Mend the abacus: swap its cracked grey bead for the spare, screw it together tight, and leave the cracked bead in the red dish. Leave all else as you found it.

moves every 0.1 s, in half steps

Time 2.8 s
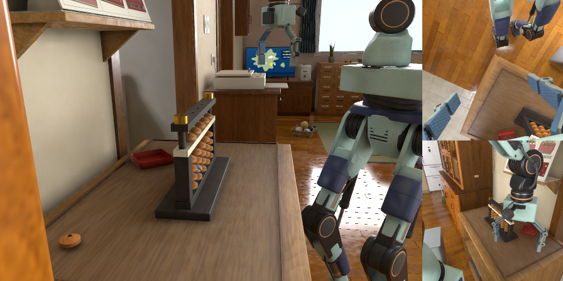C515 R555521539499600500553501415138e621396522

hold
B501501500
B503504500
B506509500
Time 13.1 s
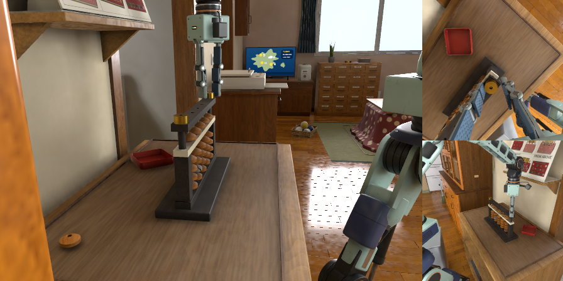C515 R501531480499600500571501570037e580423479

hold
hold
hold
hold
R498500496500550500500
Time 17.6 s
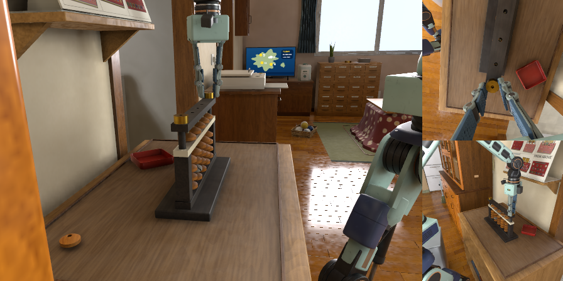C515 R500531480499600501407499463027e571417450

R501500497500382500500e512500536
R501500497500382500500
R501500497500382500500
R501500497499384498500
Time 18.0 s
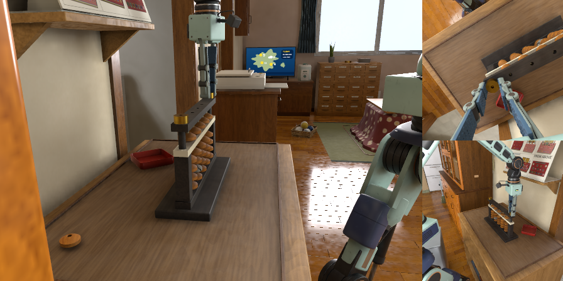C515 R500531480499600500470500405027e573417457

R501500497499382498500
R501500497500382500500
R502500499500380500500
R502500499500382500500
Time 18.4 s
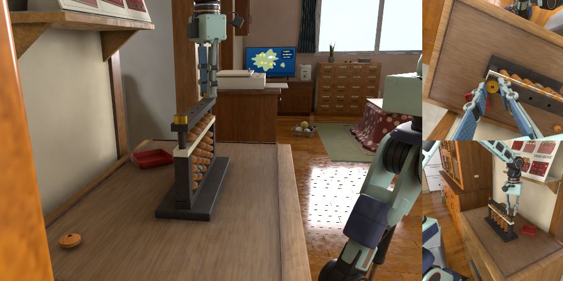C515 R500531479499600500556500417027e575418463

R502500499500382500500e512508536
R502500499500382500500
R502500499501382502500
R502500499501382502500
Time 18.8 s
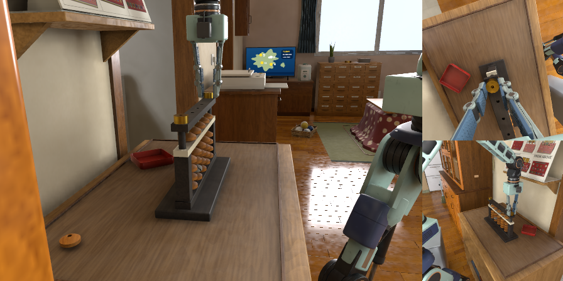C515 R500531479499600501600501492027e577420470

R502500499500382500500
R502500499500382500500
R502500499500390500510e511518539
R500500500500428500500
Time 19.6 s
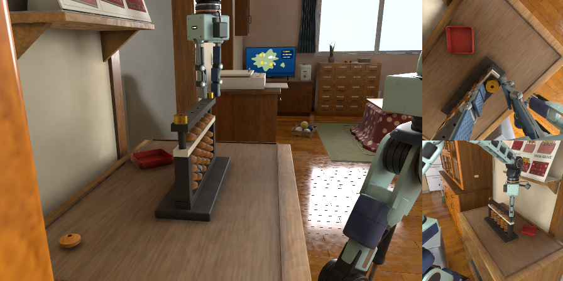C515 R500531479499600501569500572037e580423479

hold
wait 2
R500500500500550500500
R499500498498598501500
R498500496498616501500
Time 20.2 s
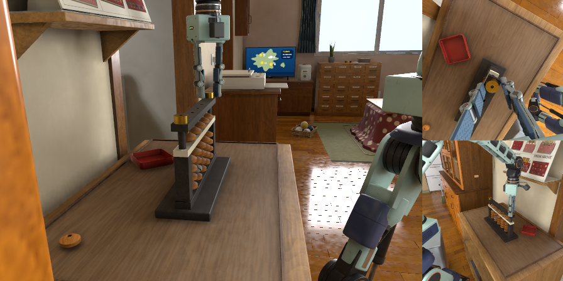C515 R500531479499600500590501543037e579422476

R498500501499618498500
R498500501499620498500
R498498501500618500500
R500500500500620500500
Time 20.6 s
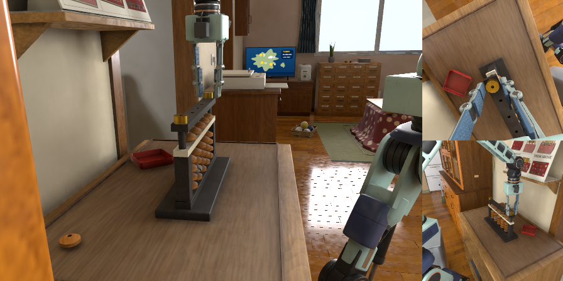C515 R500531479499600500590501456037e577419468

R500500500500618500500
R500500500500620500500e492494472
R500500500500618500500
R501500502500616500500
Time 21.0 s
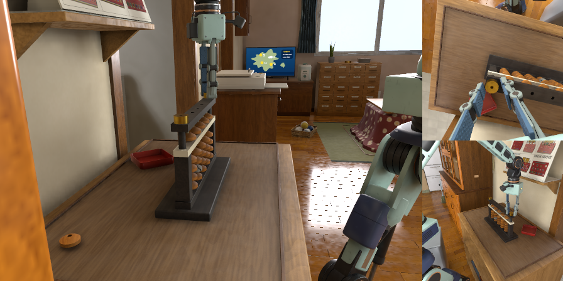C515 R500531479499600500522501402037e575418462

R498500501500618500500
R500500500500618500500
R500500500498618501500
R501500502498618501500
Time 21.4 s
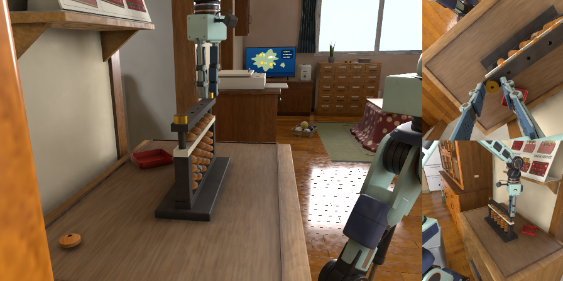C515 R500531479499600500438499422037e573417455

R501500502499620498500
R500500500499618498500e490500476
R502500499500616500500
R503500501500620500500
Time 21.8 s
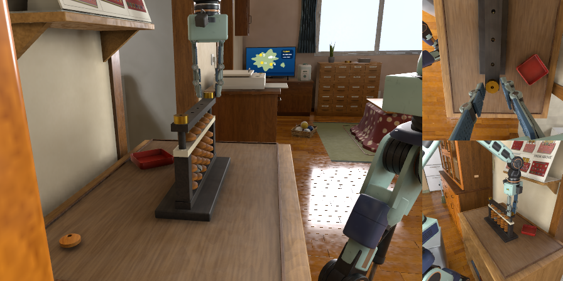C515 R500531480499600500400499500037e570417449

R502500499500616500500
R499500498500618500500
R500500500500616500500
R500500500500620500500
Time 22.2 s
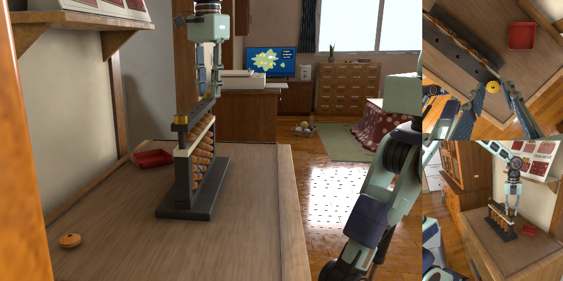C515 R500531480499600500437499578037e568418442

R500500500500610500500e492506477
R500500500500566500500
R500500500500524500480
hold
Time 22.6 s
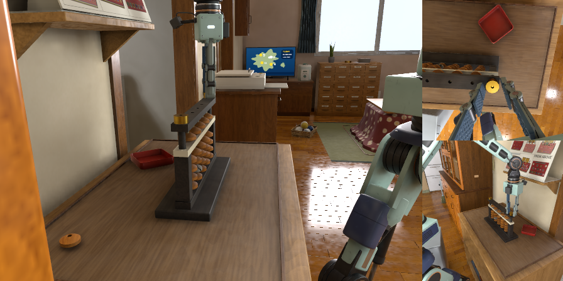C515 R500531480499600501486499599036e567419438

hold
hold
hold
hold
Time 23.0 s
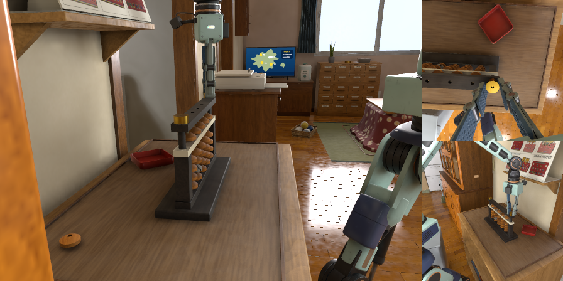C515 R500531480499600501486499599027e567419438

R502500499500492500500
R500500500500450500500
R500500500500406500500
R500500500500386500500
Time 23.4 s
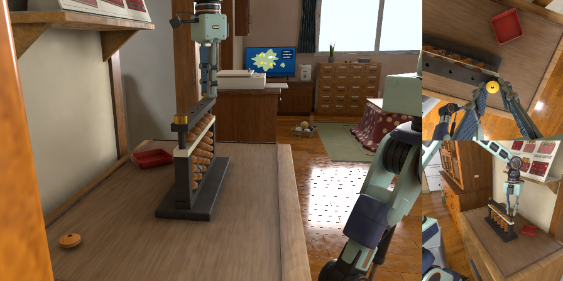C515 R500531480499600500452499588027e568418441

R500500500500380500500
R500500500500380500500
R500500500500382500500
R500500500500382500500
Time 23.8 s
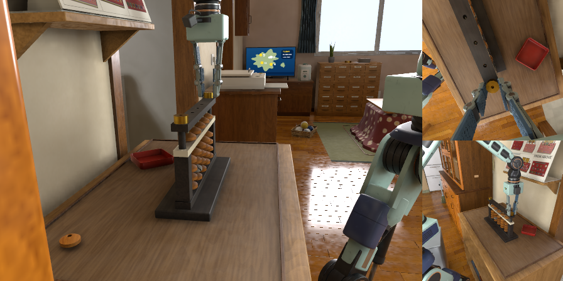C515 R500531480499600500401499516027e570417447

R500500500500382500500
R500500500500382500500e514498536
R499500498500382500500
R499500498500382500500
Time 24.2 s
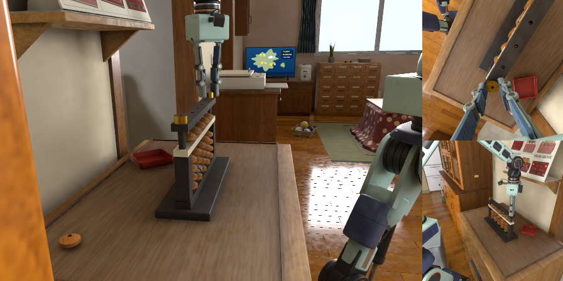C515 R500531480499600500425500433027e572417454

R499500498500382500500
R499500498500384500500
R499500498500382500500
R499500498500380500500
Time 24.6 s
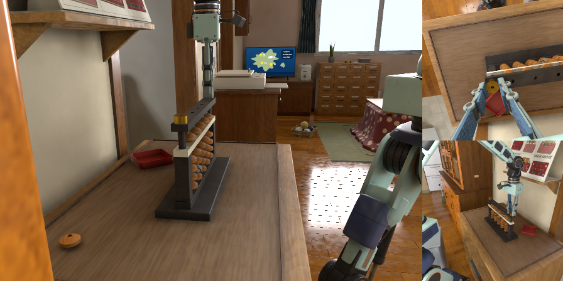C515 R500531479499600500494500400027e574417460

R501500497500380500500e512506536
R501500497500382500500
R501500497500382500500
R501500497500382500500
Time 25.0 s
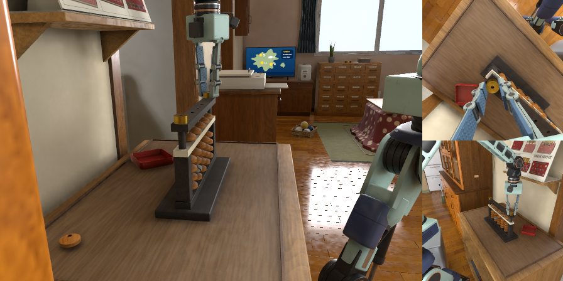C515 R500531479499600501581501441027e576419467

R501500497500380500500
R501500497500382500500
R502500499500382500500
R502500499500380500500e512516541
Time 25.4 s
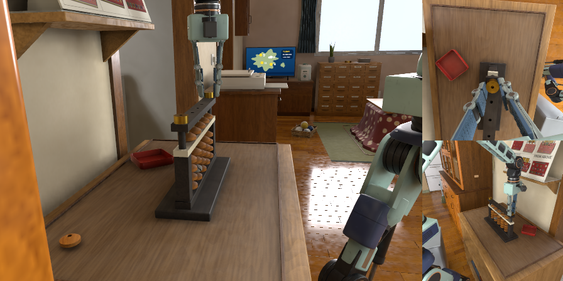C515 R500531479499600501596501527027e578421474

R502500499500390500510
R502500499498430501500
R500500500497470499500
hold
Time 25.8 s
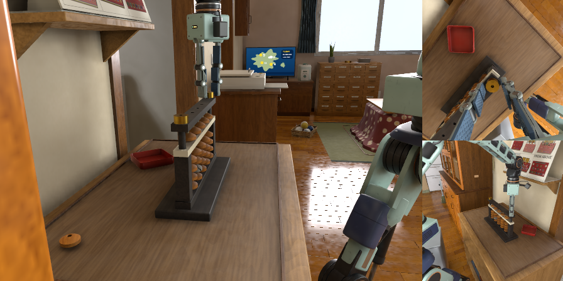C515 R500531479499600500567501574037e580423479

R500502500500500500500
hold
hold
R500500500500550500500
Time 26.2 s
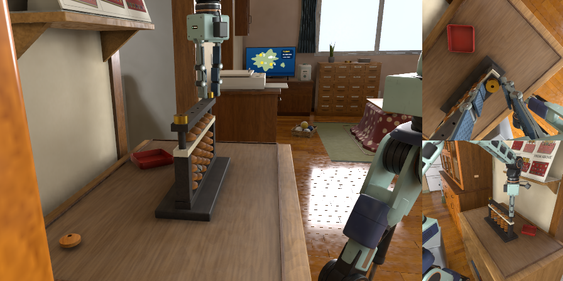C515 R500531479499600500567501574037e580423479

R500500500500600500500
R499498498500616500500
R498498501500616500500
R498500501500618500500
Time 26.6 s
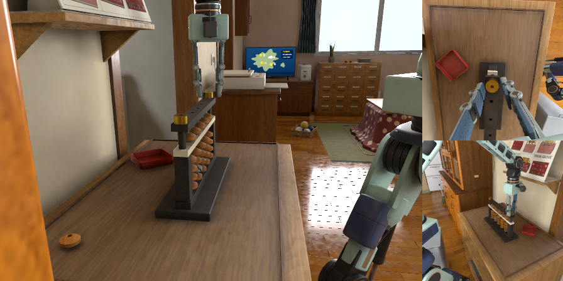C515 R500531479499600500600501502037e578420472

R498500501500620500500
R500500500500618500500
R500500500500618500500e492494475
R500500500500618500500
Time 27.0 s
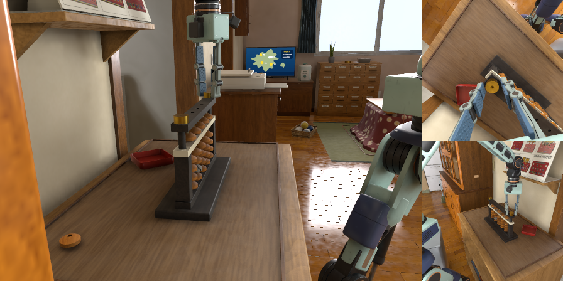C515 R500531479499600501564501424037e576418465

R498500501498620501500
R500500500498618501500
R501500502500618500500
R501500502499616498500
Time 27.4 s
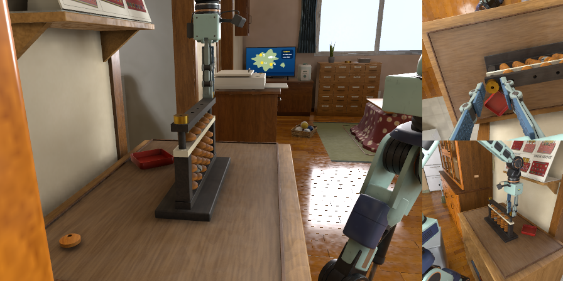C515 R500531479499600500480500402037e574417458

R500500500500618500500
R500500500500618500500
R500500500500620500500
R501500502500618500500e492500477
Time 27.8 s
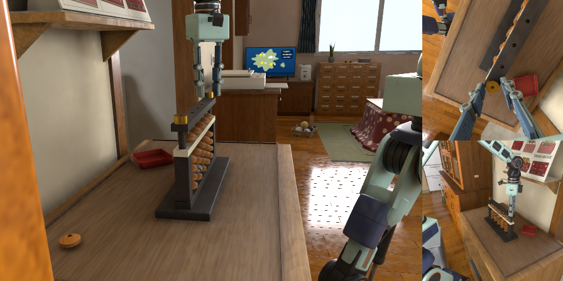C515 R500531480499600500411499455037e571417451

R502500499500616500500
R502500499498620501500
R502500499498618501500
R500500500499620498500
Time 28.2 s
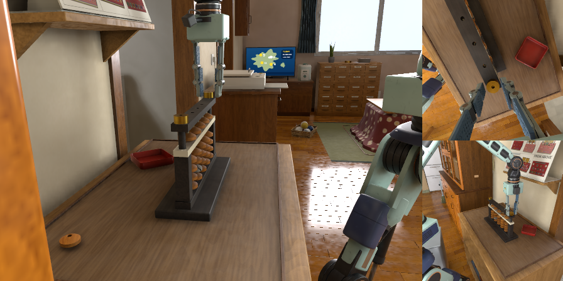C515 R501531480499600500409499542037e570417446

R500500500499616498500
R499500498500618500500
R502500499500608500500
R500500500500568500500
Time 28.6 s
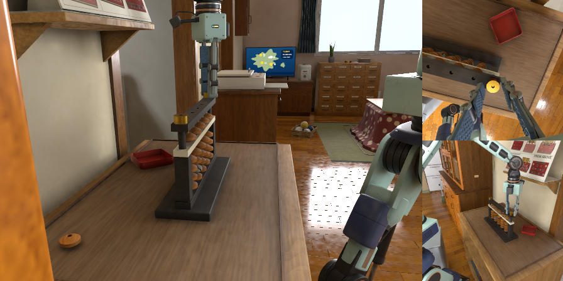C515 R501531480499600500473500596037e567418439

R500502500500522500480
hold
hold
hold
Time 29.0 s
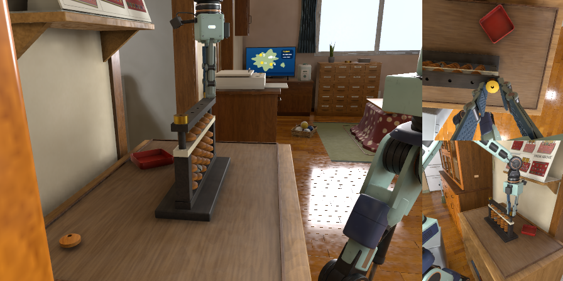C515 R501531480499600500483500599026e566419438

R499498498500500500500
hold
R499498498500492500500
R500498500500450500500
